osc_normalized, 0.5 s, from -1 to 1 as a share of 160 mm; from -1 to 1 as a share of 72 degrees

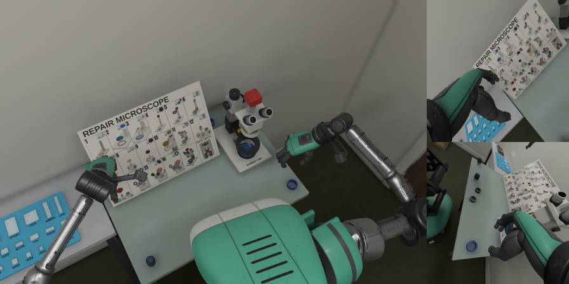R 369 -365 136, 1 0 -100, 42 91 0, 45, tips 15 17 124, 24 77 125, 7 77 125, -10 40 66, -21 39 60. L 501 180 268, 1 1 -100, -97 26 -1, 83, tips 15 2 124, 24 -95 125, 6 -96 125, -10 -40 66, -21 -40 59. Base. Camera -44 184 1229, 47 -27 -84, -48 -88 2

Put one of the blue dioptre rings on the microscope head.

[-0.133, -0.049, -0.468, 0.000, 0.004, 0.161, 0.06, 0.000, 0.000, 0.000, 0.000, 0.000, 0.000, 0.000, 0.000, 0.000, 0.000, 0.000, 0.000, 0.000, 0.000, 0.000, 0.000, 0.000, 0.000, 0.000, 0.000, 0.000, -0.74, 0.000, 0.000, 0.000, 0.000, 0.000, 0.000, 0.000, 0.000, 0.000, 0.000, 0.000, 0.000, 0.000, 0.000, 0.000, 0.000, 0.000, 0.000]
